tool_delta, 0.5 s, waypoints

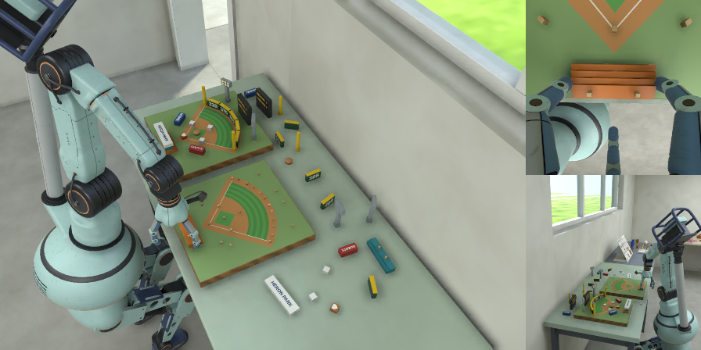R -255 1106 790, -1 100 0, -5 0 -100, 116, tips 0 -70 147, 60 36 147, -50 29 149. Base. Camera 1154, -1 74 68, 100 1 0

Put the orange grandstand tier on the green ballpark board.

R500500500500500500510t500494500i505503500m495503501
